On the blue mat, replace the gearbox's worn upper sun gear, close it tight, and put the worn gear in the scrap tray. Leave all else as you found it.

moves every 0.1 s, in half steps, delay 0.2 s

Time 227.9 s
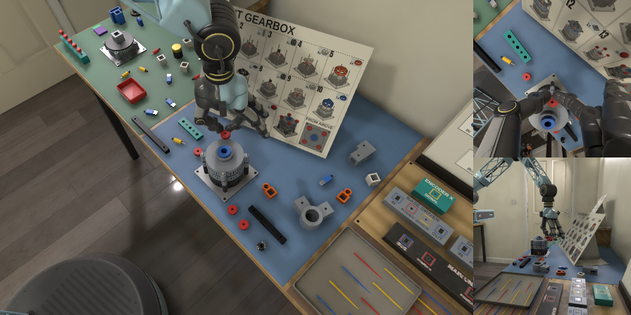C559 R490658366500600501600500510001t500486673i530605672m500511677r470599675e406511347

R500498467497528501500t500506499m500485493
R498498466496524500500t500503500m500489495r500497501
R498498466497524501500t500500501m500493497r500498501
R498498496500494500500m500494498
R498498496t500501500m500493497
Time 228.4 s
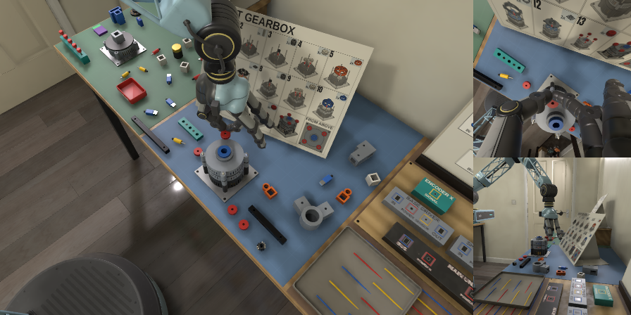C559 R491658367501600501597500476000t500489673i530605672m500508676r470595676e404513351

R497496493500494500500
hold
R498498492
R500498500500500500500m500494498 B500500500
R500500500
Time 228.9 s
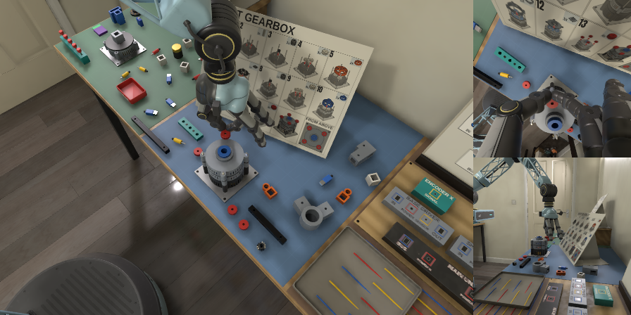C559 R491657367501600502598500481000t500488674i530605672m500508677r470594677e404513350

Rt500501500m500498498
Rt500502500m500494498
hold
R500500500500500500500t500501499m500498498
R500500500t500503499m500493497
Rt500502499m500498498
hold
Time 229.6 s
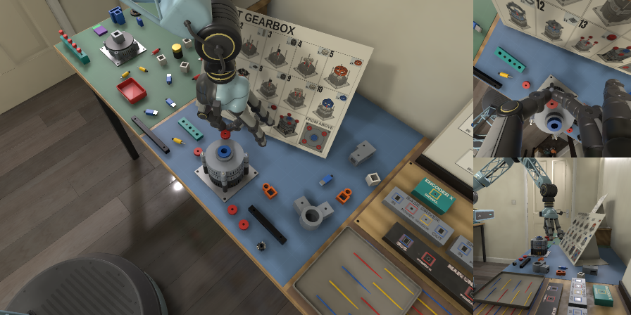C559 R491658367501600502598500482000t500488675i530605672m500507677r470594677e405513350

Ri500504498r500501500
Rt500499500i500505496m500501499r500505497
Rt500491501i500506496m500509501r500517491
Rt500484502i500511492m500517502r500522487
Rt500485502i500511491m500518502r500521486
Ri500507494
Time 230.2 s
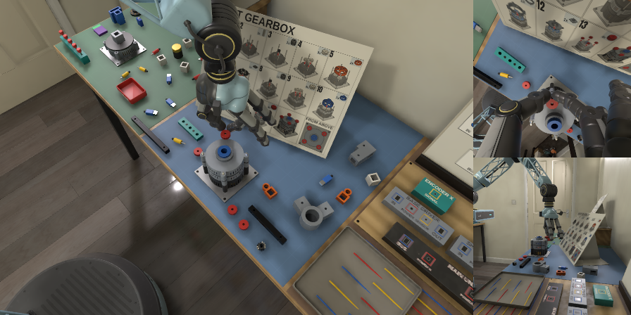C559 R491658367501600502598500482005t500484675i530611668m500513677r470606671e405513350

Rt500495500i500506495m500505500r500509492
Ri500505496
Ri500506495r500503497
Ri500505496
Ri500505496
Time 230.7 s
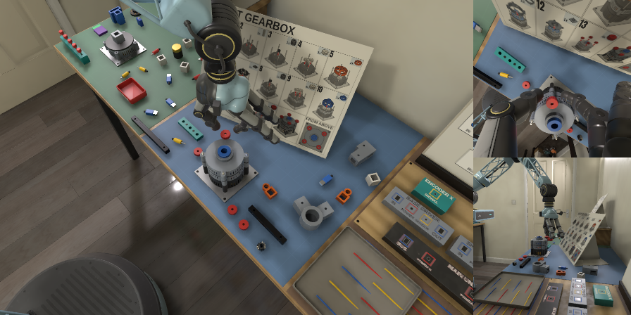C559 R491658367501600502598500482033t500471676i530619662m500527678r470624657e405513350

hold
R500498500
R498482496500504500500i500502498
R496460491499506502500
R491450469499528502500
R486454439498556499500
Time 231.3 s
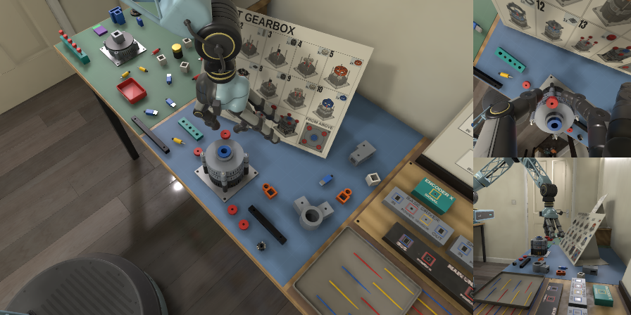C559 R491656367501600502598500481033t500471676i530623659m500527678r470624657e404512350

R480470419498578499500
R478484408497590501500e469488504
R482496408499594502500e478500512
R488500414499596502500
R498498421497596501500
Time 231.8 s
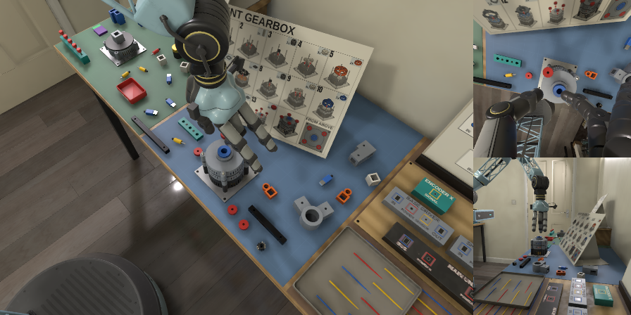C559 R487647351501600501576500435033t500471676i530623659m500527678r470625657e396506347

R506500430497594501500
R515502439497594501500
R523502444499594502500e516542534
R528520452500592500500
R531546458500588500500
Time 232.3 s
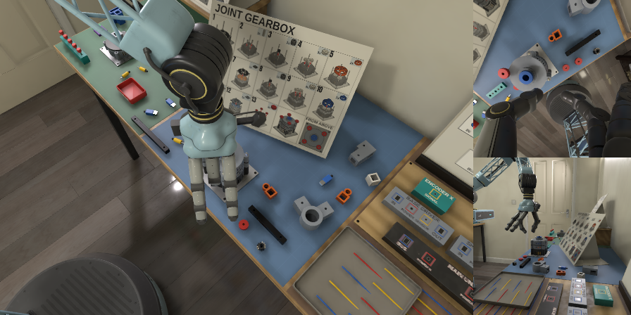C559 R487647332501600500499500400033t500471676i530623659m500527678r470625657e395510352

R526570467498568499500
R517586477500544500500e548568528
R506584490500524500500
R504574493500512500500
R502554497
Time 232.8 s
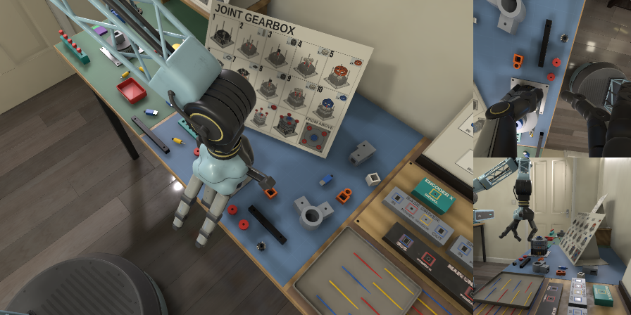C559 R493660322499600500437499422033t500471676i530623659m500527678r470625657e406525360

R499540497
R500522500499500497500
R499510502
hold
hold
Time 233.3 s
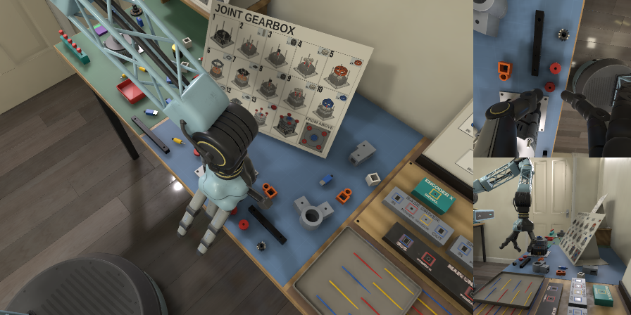C559 R494674321499600500433499426033t500471676i530623659m500527678r470625657e413534362

hold
R502516501
R504534505
R502540504
R501530503
R500516500
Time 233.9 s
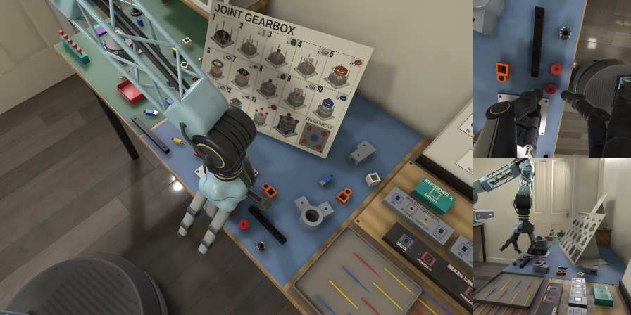C559 R494677322500600499433500426033t500471676i530623659m500527678r470625657e414536362

R500506500
hold
hold
hold
hold
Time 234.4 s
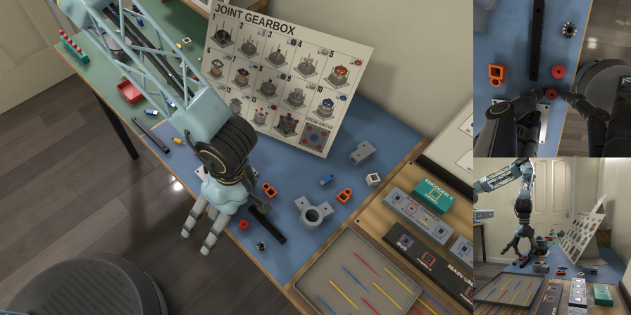C559 R494681322500600500432500426033t500471676i530623659m500527678r470625657e416538363

R500502500
hold
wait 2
Rt500502500i500502498m500498500
Rt500505500m500495500
hold
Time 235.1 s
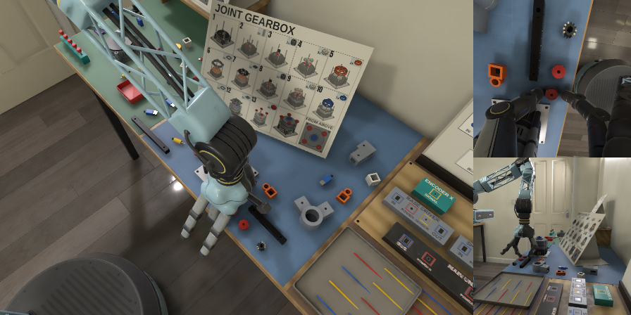C559 R494682322500600500433500426033t500471676i530623659m500527678r470625657e416538363

Rt500505500m500495500
Rt500505500m500495500
Rt500505500m500495500
Rt500502499i500502498m500497499r500500501
Rt500505498i500499500m500491497r500496504
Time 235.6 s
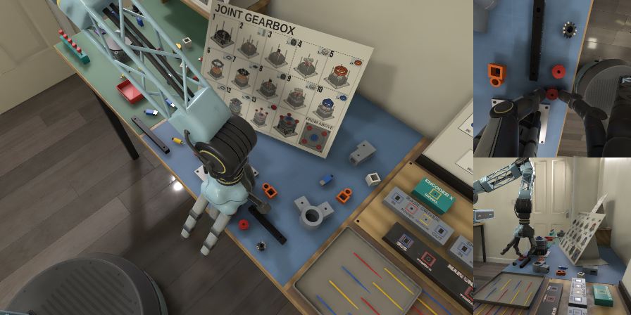C559 R494682322500600500433500426021t500477676i530622659m500521678r470625657e416538363

Rt500508496i500496504m500486494r500493506
Rt500509497i500493505r500493506
Rt500509497i500493505m500486495r500492506
Ri500492506r500492506
Ri500492505r500492506
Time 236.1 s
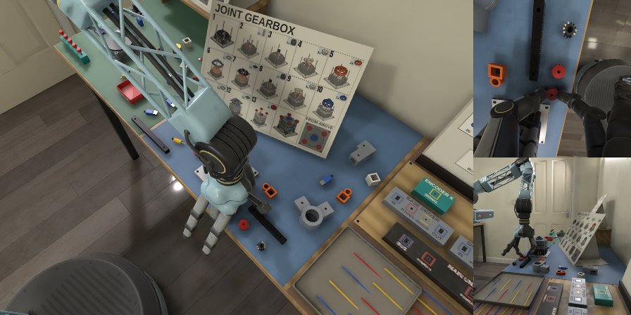C559 R494682322500600500433500426017t500478675i530615665m500519677r470618662e416538363

Rt500509497i500493505r500492505
Ri500496502r500492505
R500498500i500496502r500492505
R500490500i500499500r500492505e495500504
R500480500i500496502r500494503
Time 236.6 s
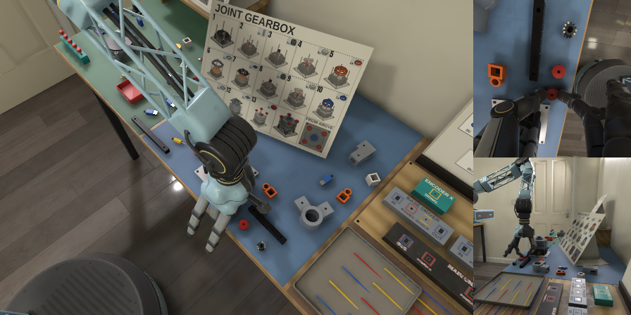C559 R494682322500600500433500426017t500479675i530606671m500519678r470607670e416538363

R500476500i500495502r500497501
R498478499
R500486500i500496502r500497501
R500494500i500495502r500496502
hold
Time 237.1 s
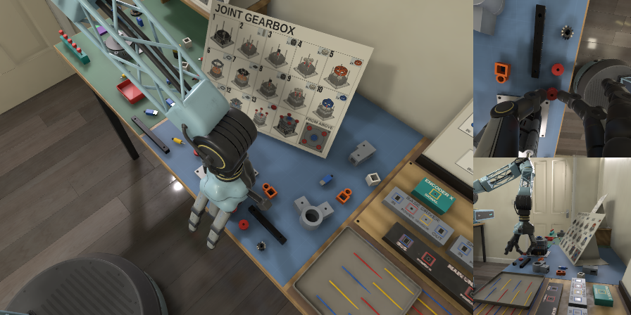C559 R494677322500600500433500426017t500479675i530599674m500519678r470599674e414536363

hold
hold
R500476500
R499448502500496500500
R500412504502484501500e465448485
R497392508501468503500
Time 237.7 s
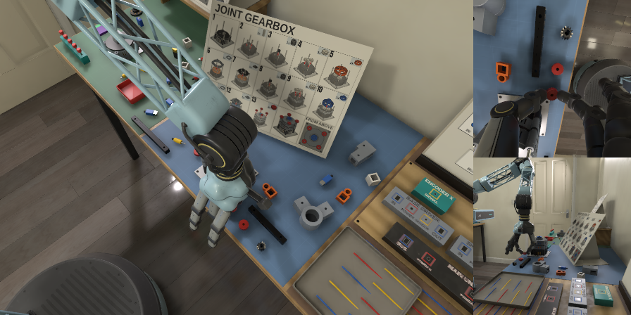C559 R494675322500600500433500426017t500479675i530594676m500519678r470595676e413535363

R497392512499440502500
R494410517499416502500
R493444522499404502500e477438457
R493472522501402503500e491454461
R493490522501402503500e500462462
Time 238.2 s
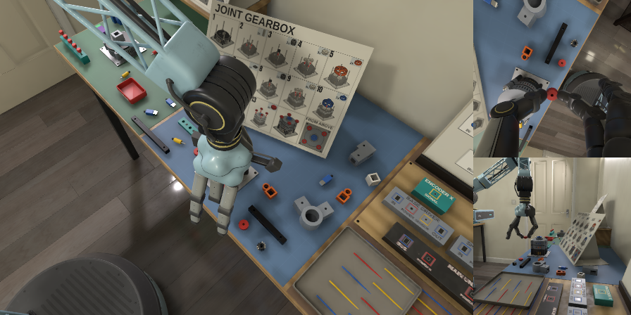C559 R493651325500600500467500406017t500479675i530594676m500519678r470595676e403517355

R494496520502404501500e504464460
R493498522502404501500e507468459
R493500522502404501500e508470460
R494500520502406501500
R494502517500410500500
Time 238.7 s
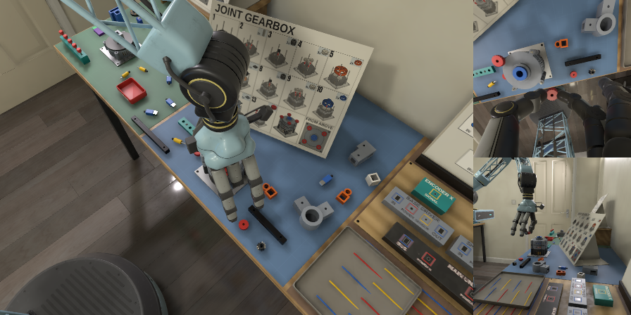C559 R492647330499600500552500415017t500479675i530594676m500519678r470595676e402507345

R494504517500420500500
R494506517502430501500
R494512513502444501500
R497518508500456500500
R498524503500476500500
